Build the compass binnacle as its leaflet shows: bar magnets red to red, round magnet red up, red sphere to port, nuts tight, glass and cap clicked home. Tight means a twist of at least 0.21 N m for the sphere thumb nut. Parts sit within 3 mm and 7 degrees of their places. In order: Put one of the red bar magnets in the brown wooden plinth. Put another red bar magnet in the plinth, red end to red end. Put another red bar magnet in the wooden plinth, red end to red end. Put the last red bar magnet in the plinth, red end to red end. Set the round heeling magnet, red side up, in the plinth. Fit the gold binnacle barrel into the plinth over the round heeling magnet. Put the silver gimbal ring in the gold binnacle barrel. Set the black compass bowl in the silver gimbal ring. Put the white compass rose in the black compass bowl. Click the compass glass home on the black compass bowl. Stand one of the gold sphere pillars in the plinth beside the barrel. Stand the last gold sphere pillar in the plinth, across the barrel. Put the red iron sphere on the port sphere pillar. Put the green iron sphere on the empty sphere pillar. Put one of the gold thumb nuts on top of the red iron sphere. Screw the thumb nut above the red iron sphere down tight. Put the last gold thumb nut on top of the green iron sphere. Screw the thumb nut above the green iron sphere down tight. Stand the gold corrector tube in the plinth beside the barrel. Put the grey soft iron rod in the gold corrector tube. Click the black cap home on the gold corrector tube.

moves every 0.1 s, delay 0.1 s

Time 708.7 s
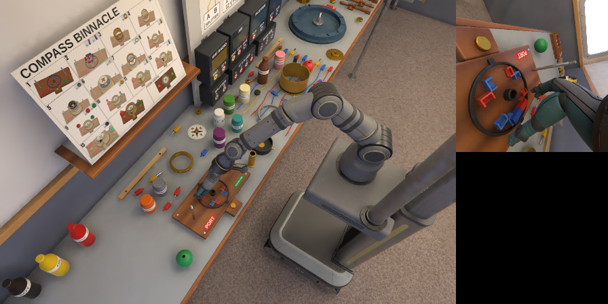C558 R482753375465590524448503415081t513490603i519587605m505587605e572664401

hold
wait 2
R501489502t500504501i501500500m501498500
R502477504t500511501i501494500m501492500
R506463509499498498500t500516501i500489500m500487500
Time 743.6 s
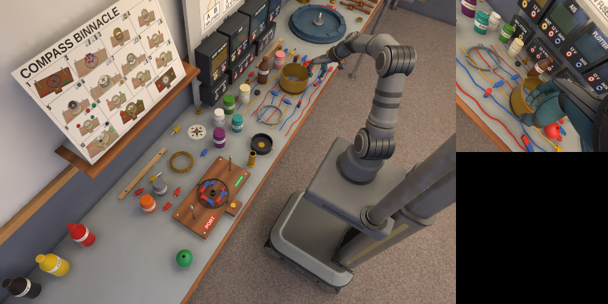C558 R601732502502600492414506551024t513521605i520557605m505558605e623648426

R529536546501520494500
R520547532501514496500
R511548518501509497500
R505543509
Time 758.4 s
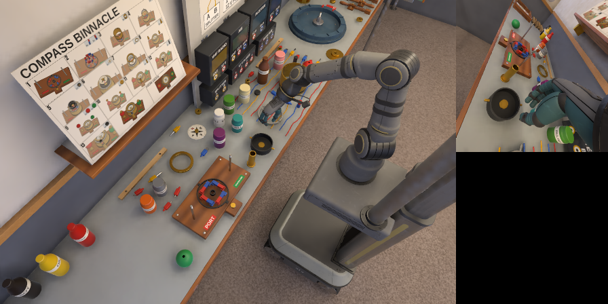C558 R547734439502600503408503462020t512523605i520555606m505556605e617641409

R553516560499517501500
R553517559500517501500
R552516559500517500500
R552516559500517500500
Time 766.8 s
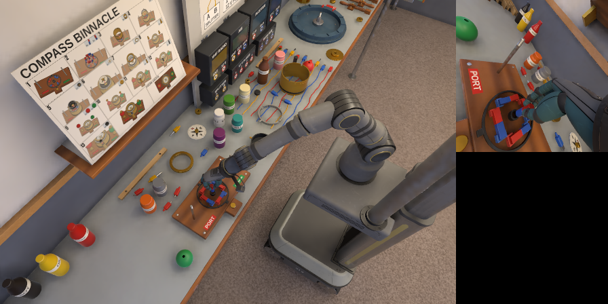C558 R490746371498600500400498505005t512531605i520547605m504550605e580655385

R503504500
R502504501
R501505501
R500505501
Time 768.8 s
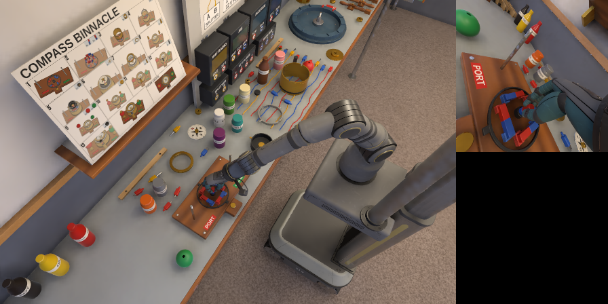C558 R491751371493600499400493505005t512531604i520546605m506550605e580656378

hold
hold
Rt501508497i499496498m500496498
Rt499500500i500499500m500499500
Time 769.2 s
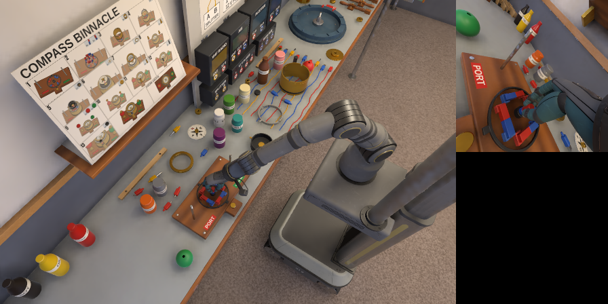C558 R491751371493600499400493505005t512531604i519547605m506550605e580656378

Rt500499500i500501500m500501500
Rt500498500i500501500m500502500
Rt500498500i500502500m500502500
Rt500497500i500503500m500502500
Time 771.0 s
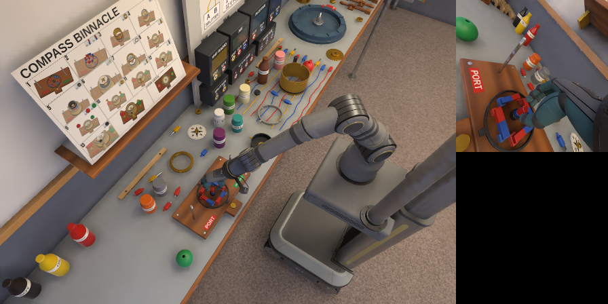C558 R491745371493600499400493505024t512521605i520558605m506558605e582653382

R512450522500506496500
R520450536500509493500
R528459550500512491500
R534473561500514488500
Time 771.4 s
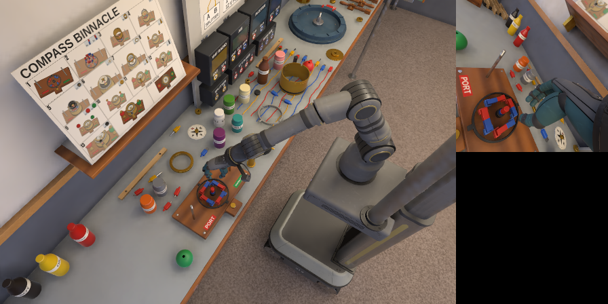C558 R494730377496600500401496511024t512521605i520558605m506558605e590647389

R537487567499516487500
R539496571498517486500
R540500572497518487500
R540502573497519488500
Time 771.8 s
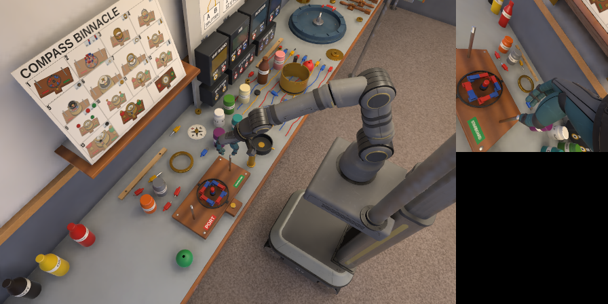C558 R505724397509600498404509527024t512521605i520558605m506558605e599643394

R540503573497520490500
R540503573496521491500
R540503573496522494500
R540503573496523496500
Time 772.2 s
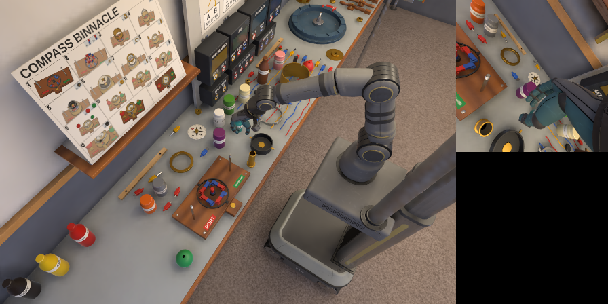C558 R518724420520598491414521546024t512521605i520558605m506558605e603642398

R540503573496524498500
R540503573497526500500
R541503573498527502500
R541503573498527502500
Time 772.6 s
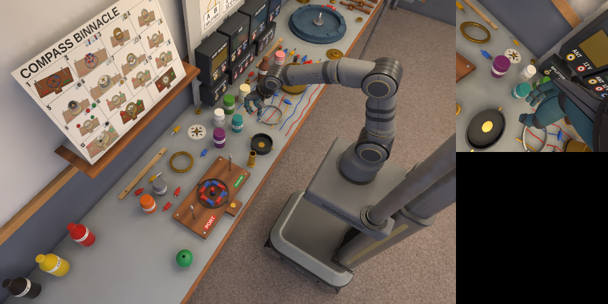C558 R531725444519596481430527566024t512521605i520558605m506558605e605642402

R541503573498527503500
R541502573499527503500
R542503572499527503500
R542503572500526503500
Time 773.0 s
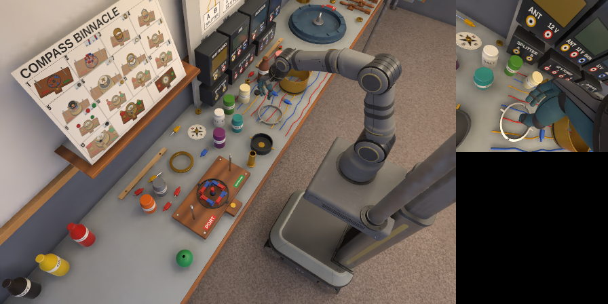C558 R543726467509596474452527584024t512521605i520558605m506558605e604643407

R542505571500526502500
R543506570500524501500
R545507569501523500500
R546509568501522499500
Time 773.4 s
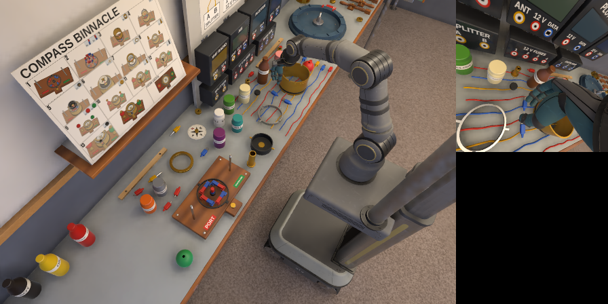C558 R556728490499596472478527594024t512521605i520558605m506558605e602647416

R547511567501521498500
R547512566501519497500
R545513562501517496500
R543514557501516496500
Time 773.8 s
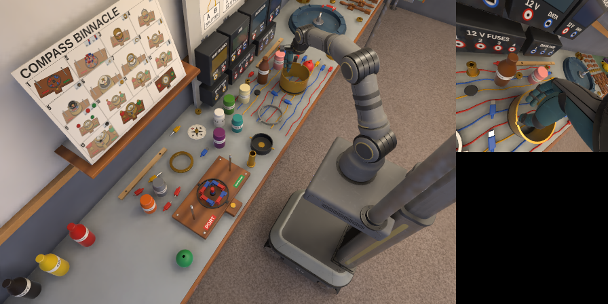C558 R571731512494596473501527596024t512521605i520558605m506558605e600655428

R537515549500514496500
R531516540500511497500
R521515528500507498500
R512510516501504499500
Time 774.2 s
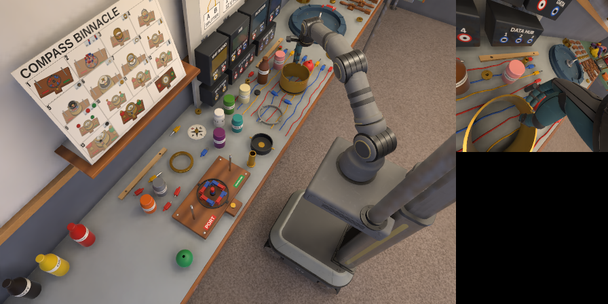C558 R584736529494596474518527595024t512521605i520558605m506558605e600667441

hold
hold
hold
hold
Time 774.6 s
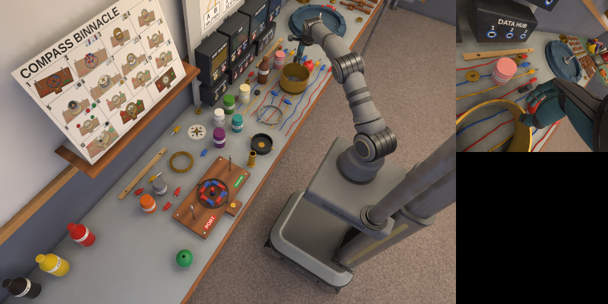C558 R587738533494597475521526594024t512521605i520558605m506558605e601671444

hold
hold
R500499499
R499499499
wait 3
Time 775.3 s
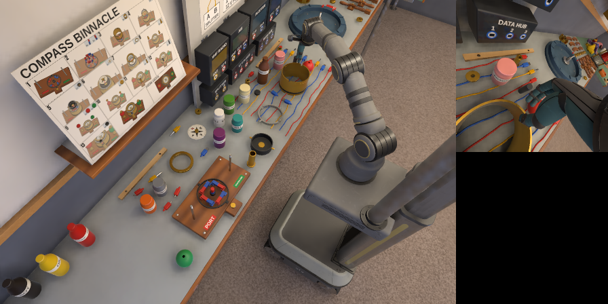C558 R586738533494597475521526594024t512521605i520558605m506558605e601671444

R499505500
R498512501
R498521501499500499500
R498526501
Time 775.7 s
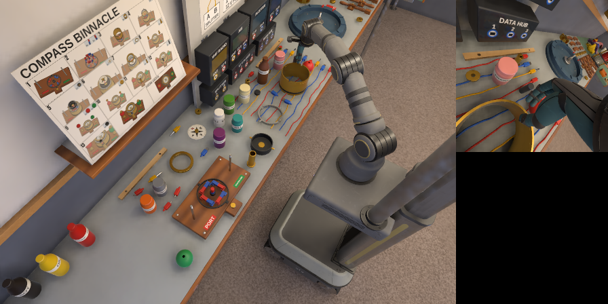C558 R586740533494597475521526594024t512521605i520558605m506558605e601672444

R499529500
R500530500
R500529499
R500527500
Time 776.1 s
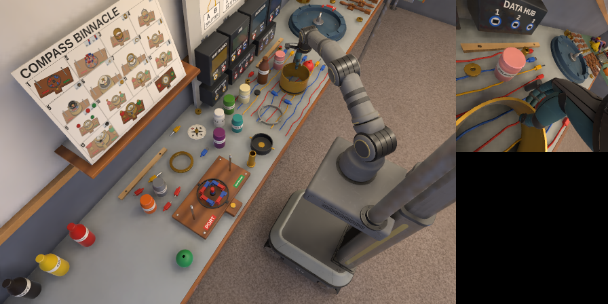C558 R586750533495596474521526594024t512521605i520558605m506558605e600676446

R500523500
R500518500
R500511500
hold
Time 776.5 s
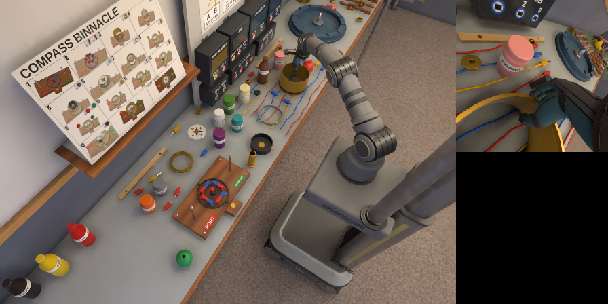C558 R586757533495596474522526594024t512521605i520558605m506558605e599679447

hold
hold
Rt500504500i500497500m500497500
Rt500506500i500495500m500494500
Ri500495500
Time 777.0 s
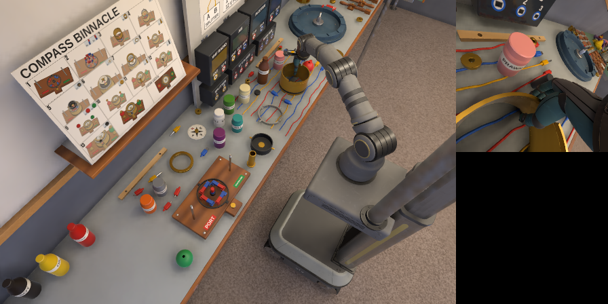C558 R586758533495596474521526594021t512522605i520556605m506556606e599679447

Rt500505500i500495500m500494500
Rt500505500i500495500m500494500
R500500500t500499500i500495500m500494500
Rt500498500i500494500m499494500
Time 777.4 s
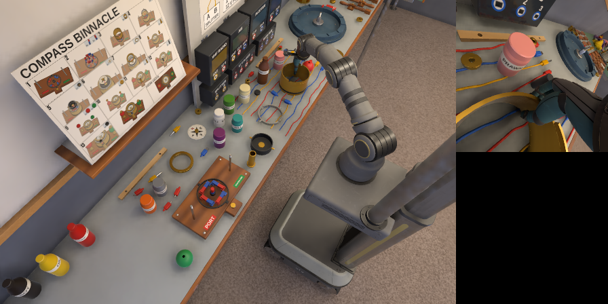C558 R586758533495596474521526594009t512528605i520550606m506549606e599679447

Ri500494500m499494500
Ri500494500
Rt501510497i499496498m500496497
Rt503523491i498491495m499490493
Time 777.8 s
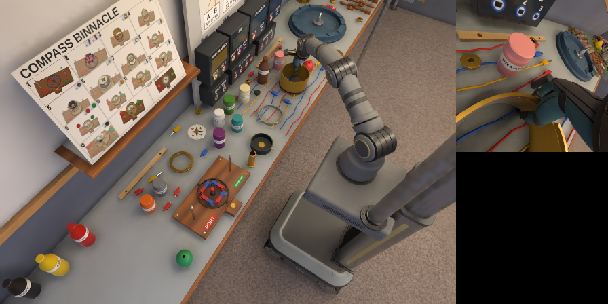C558 R586758533495597474521526594006t512526605i520545606m505544606e599679447

Rt505534483i496486491m499485489
Rt505532481i496483490m498482488
Rt505532480i495483490m499481487
R499497499t505532480
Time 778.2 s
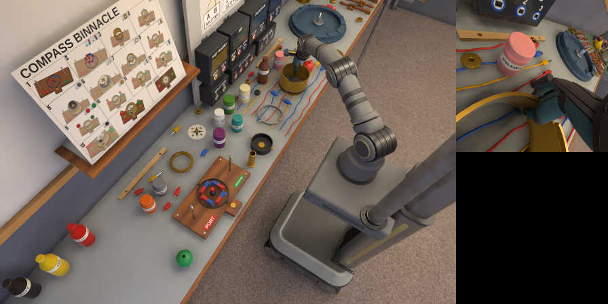C558 R586758533495597475521526594000t513533603i520543604m505544605e599679447

R498488496500499501500
R496478491499498501500
R493469478499495501500
R488467463498492500500
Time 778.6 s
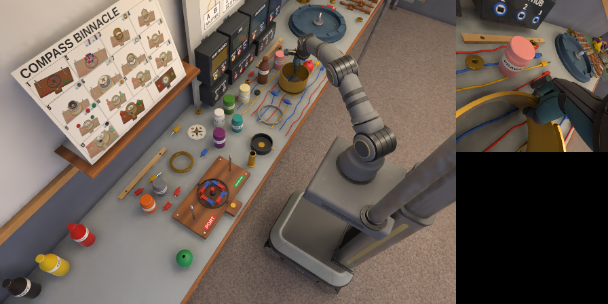C558 R585755532495597475520525595000t513534603i520543604m505544605e599677446

R483466448497488500500
R479468438496485500500
R477470432496484501500
R476473430496483500500
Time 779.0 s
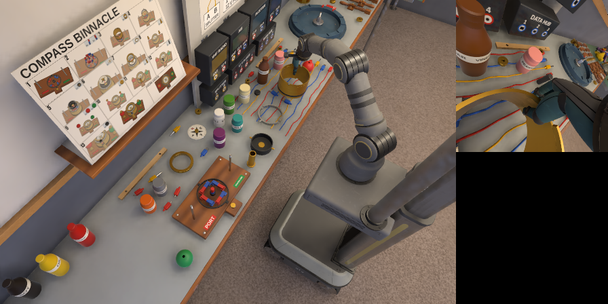C558 R580745516498597474508526596000t514534603i520544604m505544605e598662435

R478475433496484500500
R480478438496485500500t503531481i495482490m498480486
R483481447496488500500
R486484457496490500500
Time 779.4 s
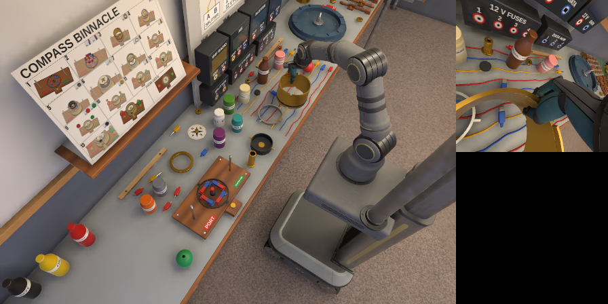C558 R573738494503596472491528596000t514534603i520544604m505544605e602649420

R491488473
R495493486
hold
hold
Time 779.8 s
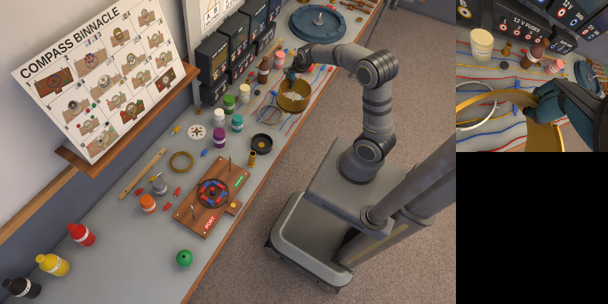C558 R570735485505596471484529594000t513534603i521543604m505544605e605644413

hold
R500497500497500500500
hold
hold
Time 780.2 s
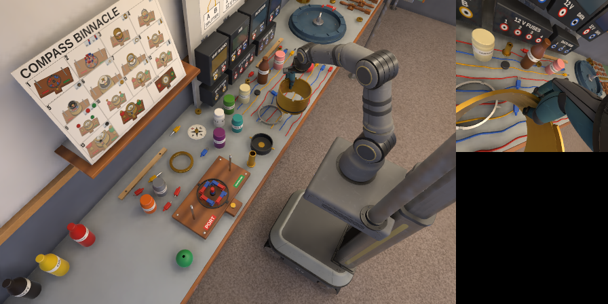C558 R570735485505595470484530594000t513534603i521543604m505544605e605644413

hold
B504500500
B517499500
B533499500
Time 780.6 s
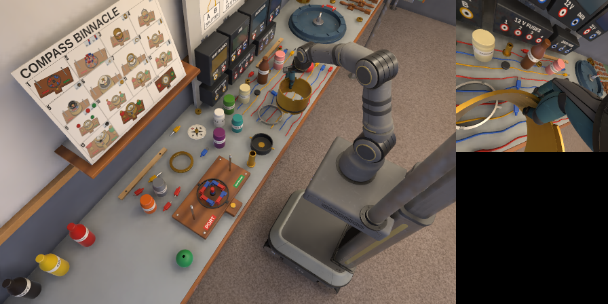C558 R570734486505595470484530594000t513534603i521543604m505544605e605644413

B544499499
R498499502498500499500 B546499499
R501498500 B540499500
B526499500
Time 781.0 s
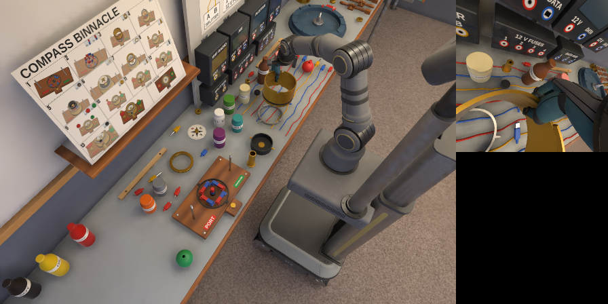C558 R554735497505595470484531594000t513534603i521543604m505544605e591645423

hold
hold
R502496498
hold
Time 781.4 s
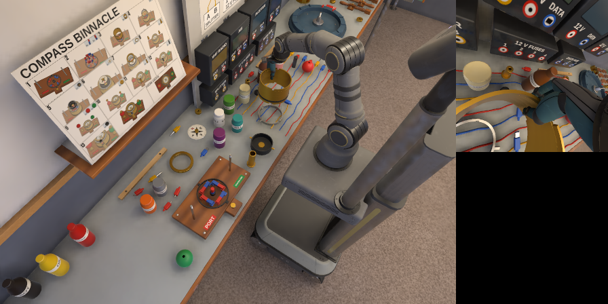C558 R551735499505595470484531594000t513533603i521543604m505544605e586644427

hold
hold
hold
R493496490498497500500
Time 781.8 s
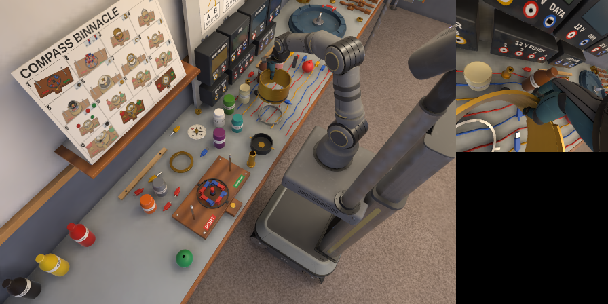C558 R551735499505595470484531594000t513533603i521543604m505544605e586645427

R486494479498494500500t502531482i495483491m498479485
R476491465497490500500
R471489455497488499500
R464487446496485499500
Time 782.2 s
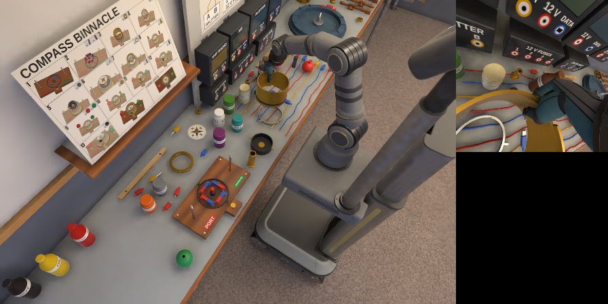C558 R546734492507595470478531592000t513534603i519544605m505544605e587643424

R460486439496483499500i496482490
R457486435496482499500
R456486434496482499500
R456486433496482499500
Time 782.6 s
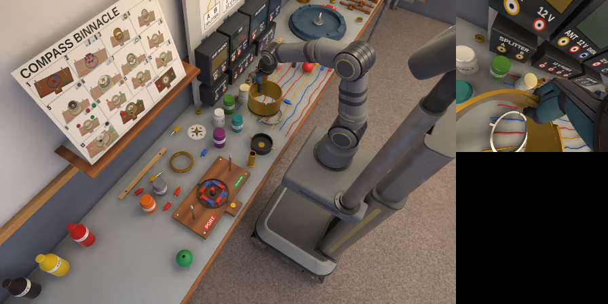C558 R534730472514594470461533586000t513534603i520544605m505544605e589641417

R456485433496481499500
R456485432496481498500
R455485432496481498500
R455485433496481498500
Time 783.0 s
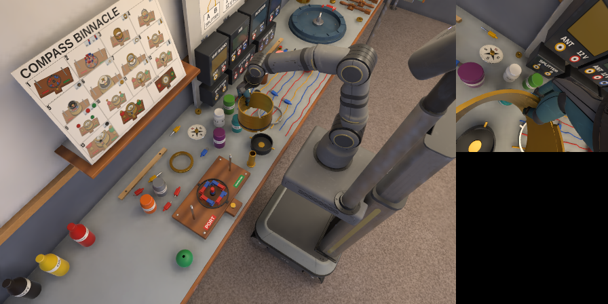C558 R520726450521593471445536575000t513534603i520544605m505544605e590640413

R456486433496482498500
R458486436496483498500
R460487439496483498500
R461487441497484498500
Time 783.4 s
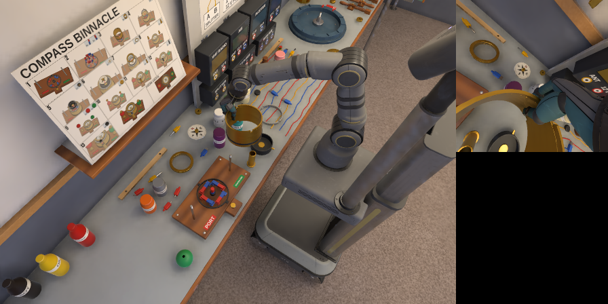C558 R506722429529592474431538562000t513534603i520544605m505544605e585641411

R461487441497484498500
R460487439497483498500
R458487436497482498500
R457487434497481498500
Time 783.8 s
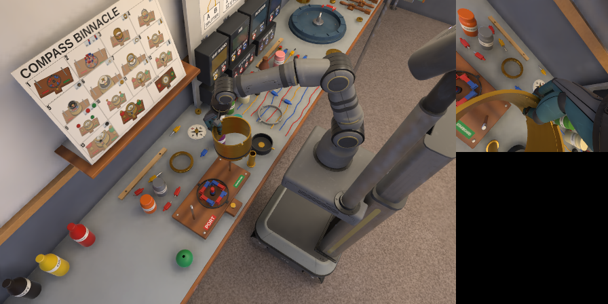C558 R493718409535591479422541547000t513534603i520544605m505544605e576644409

R457490433498482497500
R458500434498482497500
R460514438498483498500
R467534449498486498500
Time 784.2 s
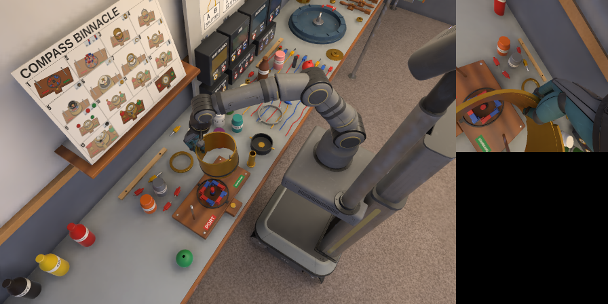C558 R479717388541590486415543530000t513534603i520544605m505544605e562653405

R476552462498490498500t501530482m498479484
R486561477499494499500
R493562489499496499500
R498555497
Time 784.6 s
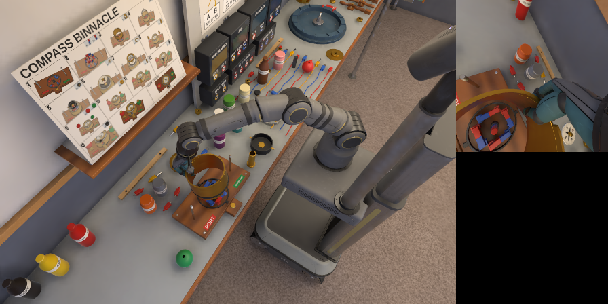C558 R471733375543590490413544520000t513534603i520544605m505544605e550667399

R500545501
R501529502
hold
hold
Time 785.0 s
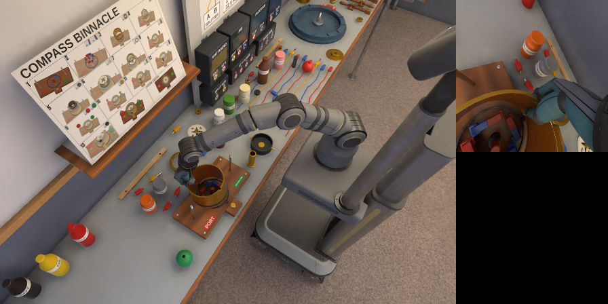C558 R471748374543590490412544518000t513534603i520544605m505544605e547672398

hold
hold
hold
hold
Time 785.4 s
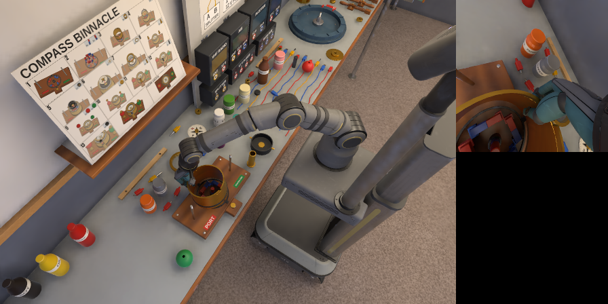C558 R471749375543590490412544518000t513534603i520543605m505544605e547672398

R501497501500500498500
R502497502
R503497502
hold
hold
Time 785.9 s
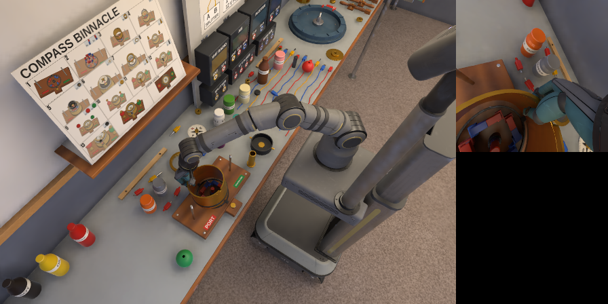C558 R471749375543590490412544518000t513534603i520544605m505544605e547672398

hold
hold
R500499501500497498500
R500501502500493498500
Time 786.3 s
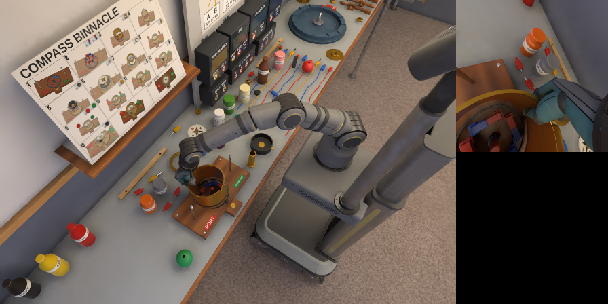C558 R471749375543590490412544518000t513534603i520544605m505544605e547672398

R500503502500492498500
R500504502
R500504501
R500504501499499499500
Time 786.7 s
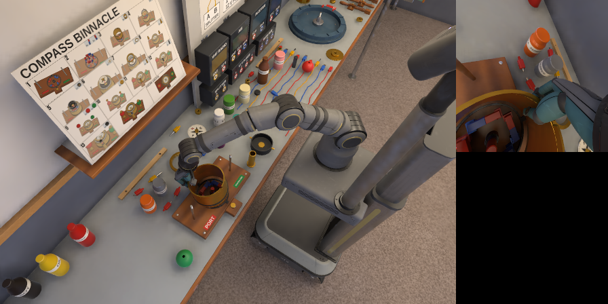C558 R471750375545589494412545513000t512534603i520543605m505544605e546673398

R501503501
R501502502
R502500503
R502498504
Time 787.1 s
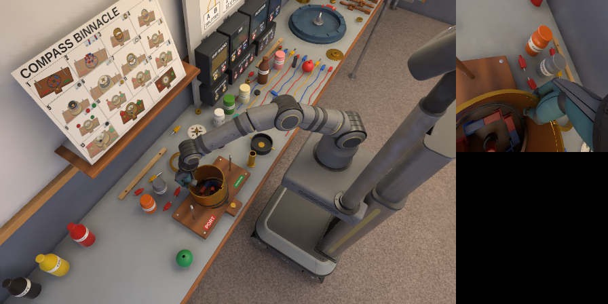C558 R471752375544589494411545512000t512534603i520543605m505544605e546674398

R504498503
R505498502500500500500
R507498500
R508497499500500503500t500530483
